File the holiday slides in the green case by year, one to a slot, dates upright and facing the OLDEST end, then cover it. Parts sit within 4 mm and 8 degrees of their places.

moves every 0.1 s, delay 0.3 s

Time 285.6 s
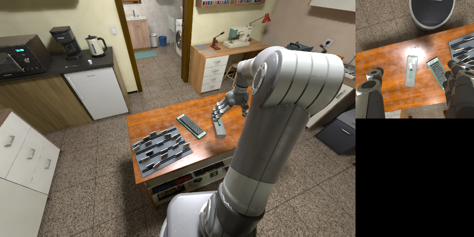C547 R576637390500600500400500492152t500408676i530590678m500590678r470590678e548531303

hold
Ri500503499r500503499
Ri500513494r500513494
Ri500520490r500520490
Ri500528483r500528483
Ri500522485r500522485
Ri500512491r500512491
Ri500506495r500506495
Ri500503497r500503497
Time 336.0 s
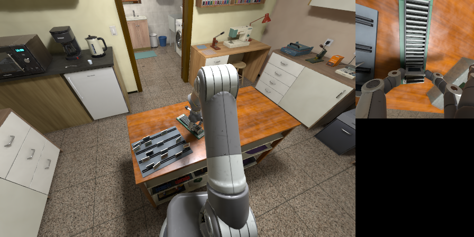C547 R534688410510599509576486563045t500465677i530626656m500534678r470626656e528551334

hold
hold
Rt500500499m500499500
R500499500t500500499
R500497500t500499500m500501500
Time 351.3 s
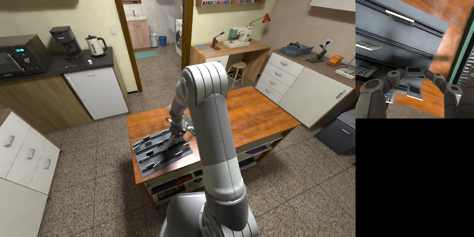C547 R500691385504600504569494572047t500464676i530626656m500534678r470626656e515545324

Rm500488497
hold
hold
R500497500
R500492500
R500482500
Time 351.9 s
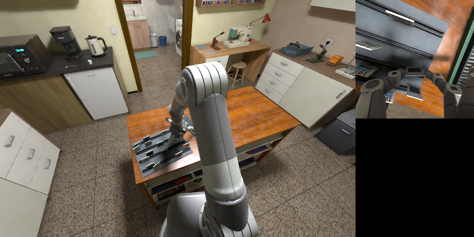C547 R500691385505600504569494572045t500465676i530626656m500534679r470626656e515545324

R500473500
R501468500
R502468502
R506476507500501500500
R511486512
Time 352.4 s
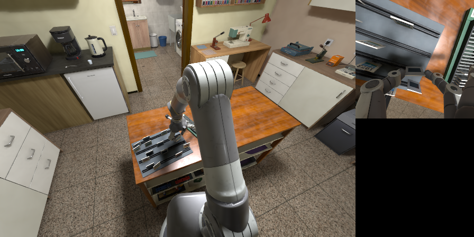C547 R500682386504600504570494572045t500465676i530626656m500534679r470626656e517540317

R519494520500502500500
R526499528500503500500
R531501533499503500500e514512522
R533502536500503500500
R534503536500503500500
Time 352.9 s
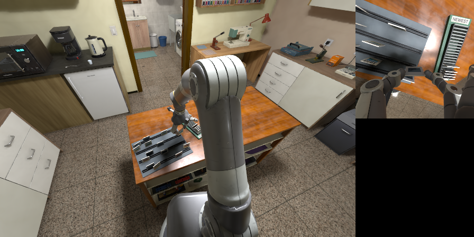C547 R507672393505600504571494570045t500465676i530626656m500534679r470626656e521539318

R532504534500503500500
R527504529501502500500
R520503522501502500500
R513502513
R507502507
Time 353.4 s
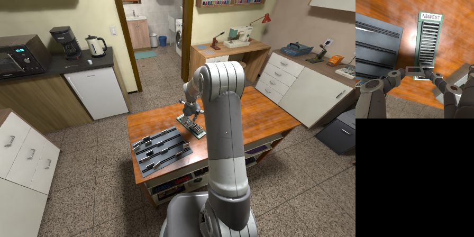C547 R524674412505600503575495566045t500465676i530626656m500534679r470626656e528548330

R503501503
R500502501
R499502500
hold
hold
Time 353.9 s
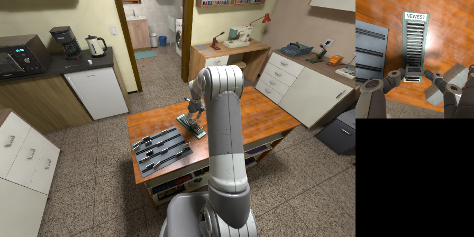C547 R529676417505600503576494565045t500465676i530626656m500534679r470626656e529551333

R500503499502501497500
R499507498504502495500
R497512497505501494500
R497514497505500494500
R498514498503500496500
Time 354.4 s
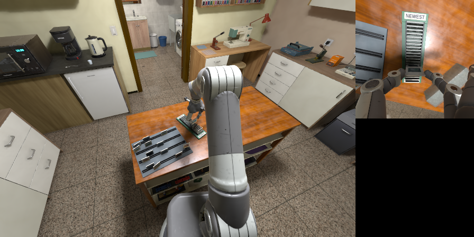C547 R529677417507600505577491564045t500465676i530626656m500534679r470626656e527551333

R499512499
R501508500
R500505500
R498504499
R498504498
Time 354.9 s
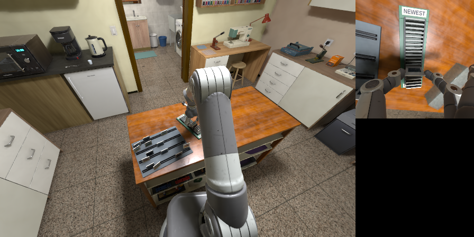C547 R528684416514598511576482562045t500465676i530626656m500534679r470626656e522552334

R500505499499500501500
R501506501498500503500
R503508502496500505500
R504509503495500506500t500500501m500498499
R503508502496500505500m500497498
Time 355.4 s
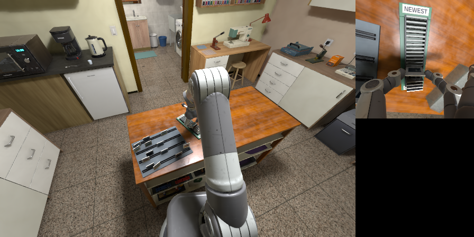C547 R528687416513599510576484563045t500465676i530626656m500534679r470626656e523554335

R501505501498500503500t500500501m500495498
R500502500t500502500m500494498
Rt500504499m500493498
Rt500506498m500492499
hold
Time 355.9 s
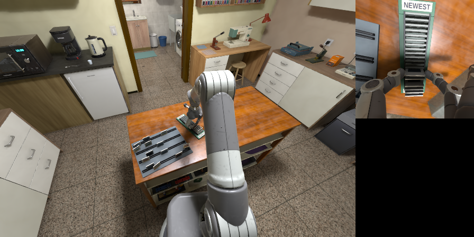C547 R529690417506600504577493563047t500463677i530626656m500533678r470626656e528558339

Rt500501500m500500501
Rt500499500m500499500
R500499500m500500499
R500497500t500497500m500501499
R500493500t500496500m500503499
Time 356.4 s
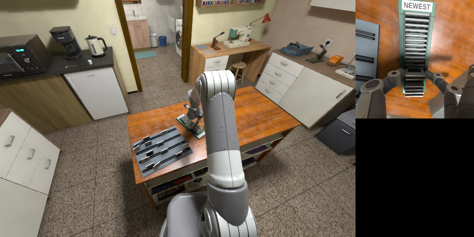C547 R529691417506600504577493563047t500464676i530626656m500534678r470626656e528558339

R500486500t500495500m500504500
R500481500m500503500
R498481497i500499501r500499501
R494484493t500499500
R487491484m500501501
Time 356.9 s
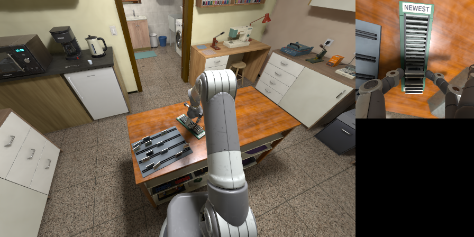C547 R529686417505600504577493563054t500460676i530626656m500537677r470626656e528555337

R481496475500499500500
R474499467
R470499462
R467500459499499500500
R467500458
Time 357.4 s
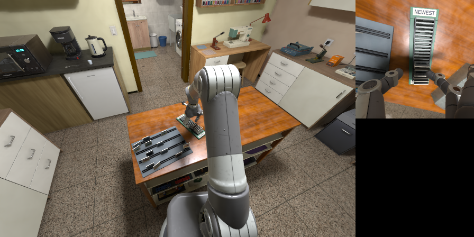C547 R522680408505600504577493564058t500458676i530625656m500539678r470625656e525547328

R467500459500499500500
R467500459
R467500458499499500500
R467500458
R467500459499499501500
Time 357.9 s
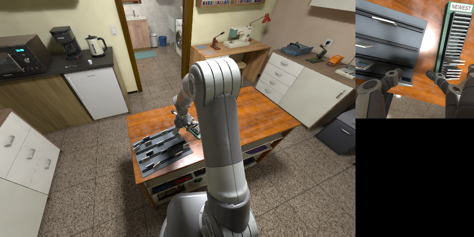C547 R504680385505600505576493565058t500458676i530625656m500539678r470625656e517539315

R467500459
R467501459500499500500
R467502458500499500500
R467503459
R469505461499499501500
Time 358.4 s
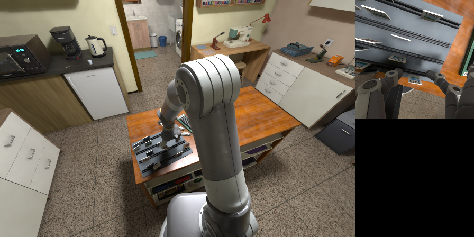C547 R486680362505600504575493566058t500458676i530625656m500539678r470625656e510534303

R474506467
R479505474499499500500
R486503482
R493502491
R498502497
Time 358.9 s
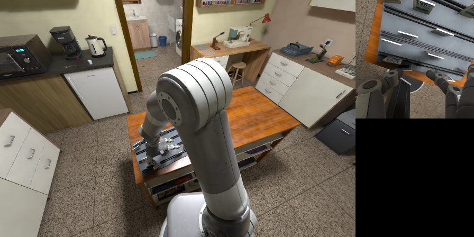C547 R469683341505600504574494567058t500458676i530625656m500539678r470625657e504533296

R500502500
R500501500
hold
hold
R500503501e502501504
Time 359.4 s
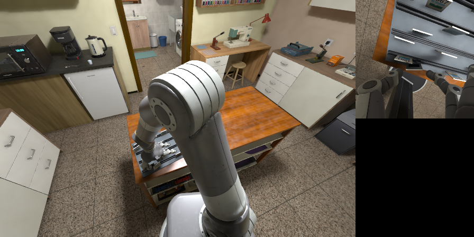C547 R466684337505600504573494568057t500458676i530625656m500539678r470625657e502533295

R500506501
R500509500500499500500
R500511500
R500512500
R500510500
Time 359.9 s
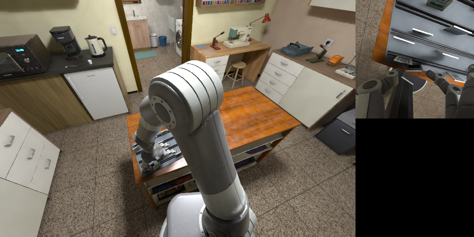C547 R466686337505600504573494568057t500458676i530625656m500539678r470625657e502534297

R500506500
R501504500
hold
hold
hold
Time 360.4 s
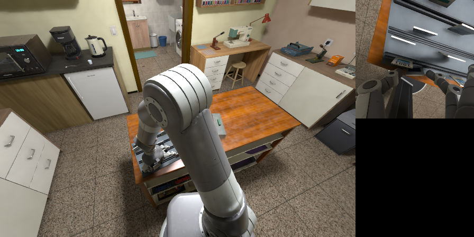C547 R466691337505600504573494568057t500458676i530625656m500539678r470625657e499537300

Rt500507500i500501499m500493500r500501499
hold
hold
hold
Rt500504499m500497499
Rt500506499m500495499
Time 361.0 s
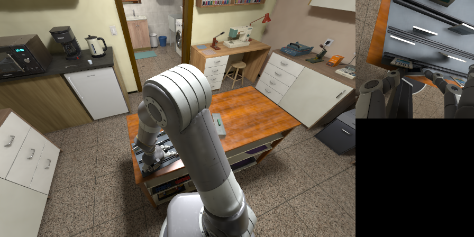C547 R466691337505600504573494568048t500464676i530626656m500534679r470626656e499537300

Rt500507498m500493498
Rt500507498m500492498
Rt500507497m500490497
Rm500489497
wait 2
R500496500
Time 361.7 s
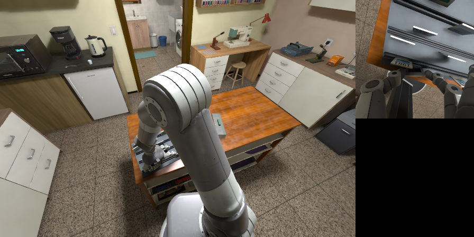C547 R466691337505600504573494568045t500465675i530626656m500534678r470626656e499537300

R500489500
R500478500
R501469500
R502467501
R503470504500500500500
R508480512
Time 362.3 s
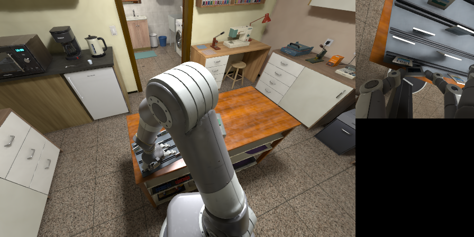C547 R466684337505600504573494568045t500465675i530626656m500534678r470626656e504532295

R515490521
R523497531500501500500
R529500538
R532500542500501500500
R534500543
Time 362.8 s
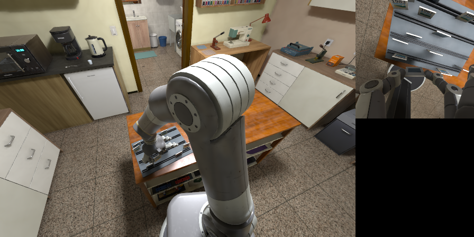C547 R472672345504600504573494568045t500465675i530626656m500534678r470626656e512529293

R533500544
R533500544500501500500
R533500544
R533500544501501499500
R533499543
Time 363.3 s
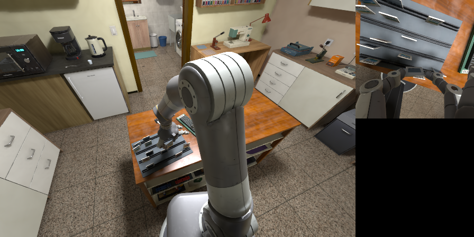C547 R489672368504600504574494567045t500465675i530626656m500534678r470626656e515533305

R533499544501501500500
R533501544
R534502544500501500500
R533502543
R532503542501501500500
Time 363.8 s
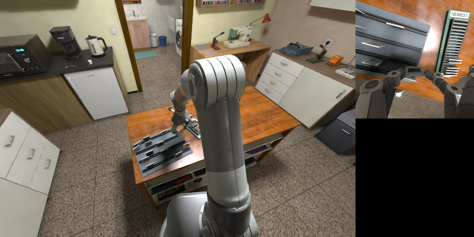C547 R508672393504600504575494566045t500465675i530626656m500534678r470626656e520540319

R527504536
R522505529
R514503518
R507502509501501499500
R502501504
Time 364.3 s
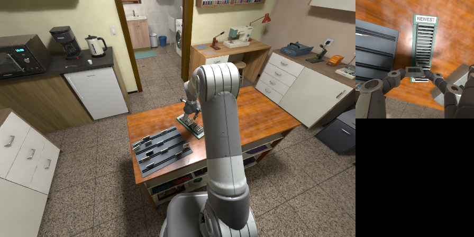C547 R524674415504600503576495565045t500465675i530626656m500534678r470626656e526551332

R500502501
R500502500
hold
hold
R499503499501500498500
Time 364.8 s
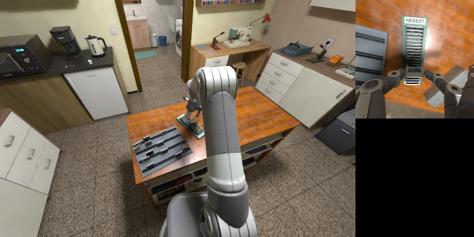C547 R527676420505600504577494564045t500465675i530626656m500534678r470626656e526552334

R498506499503501496500
R496511498504501495500
R497515498504500494500
R499515498503500496500
R499511500
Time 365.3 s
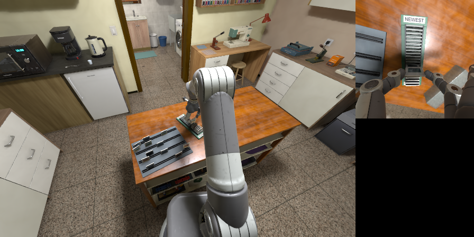C547 R527678419509599507577489563045t500465675i530626656m500534678r470626656e523552334

R501508500
R500506500
R498504499
R498504498
R500505499499500501500
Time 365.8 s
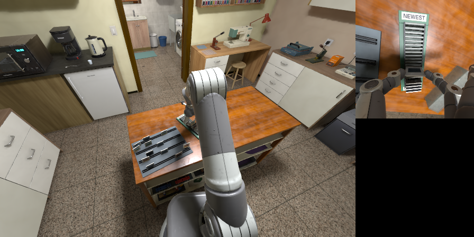C547 R526684419513599510576483562045t500465675i530626656m500534678r470626656e520555335

R501506500498500503500
R502508502496500505500
R503509503495500506500
R503508502496500505500
R501505501
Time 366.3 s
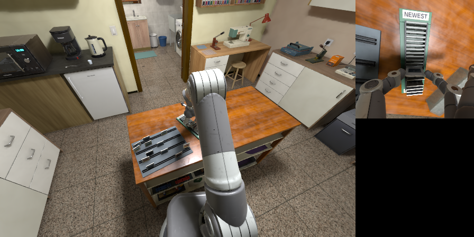C547 R526687419511599508577487563045t500466675i530626656m500534678r470626656e522557338

R500502500
hold
hold
Rt500500501m500499500
R500499500t500501500m500500501
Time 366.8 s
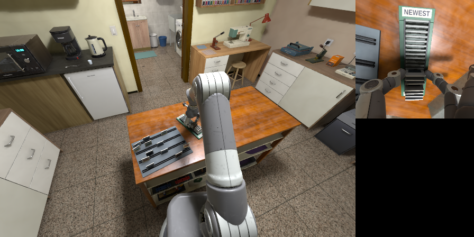C547 R527690419505600503577494563045t500466675i530626656m500534678r470626656e525559340

R500497500t500499500m500501500
R501493500t500498500m500502500
R501486500t500497499m500503499
R500481499t500497500
R498481498499497500500t500497500
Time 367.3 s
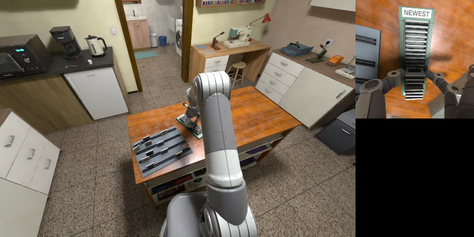C547 R527689419505600503577494563049t500464675i530626656m500536678r470626656e526559339

R496484496499493500500i500499501m500501500r500499501
R492491490500486500500t500498500
R487496485500478500500t500498501e507487489
R482498480500471500500
R480499478500467500500
